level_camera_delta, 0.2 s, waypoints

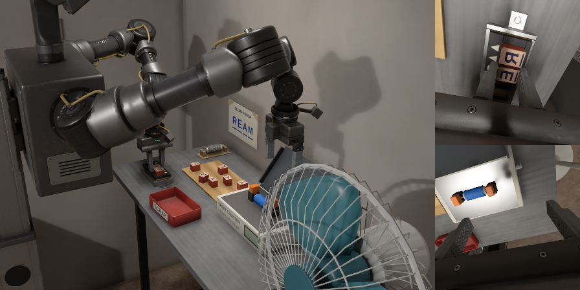R 169 571 1181, 0 100 0, 44 0 -90, 110. L -207 767 1552, 0 100 0, -88 0 -48, 29. Camera 816, 0 40 91, 100 0 0

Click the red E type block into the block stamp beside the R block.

R502500502500500500500 L500503500500500501471
